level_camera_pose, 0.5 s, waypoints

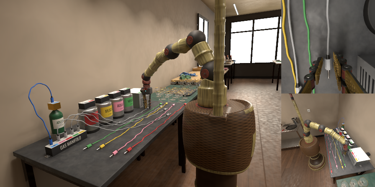R 35 475 1649, -1 100 0, -86 -1 52, 28. Base. Camera 1265, -1 21 98, 100 6 0
R509619662499600500414499552028 B500500500

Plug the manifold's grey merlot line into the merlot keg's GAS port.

R509621662499600501414499551028
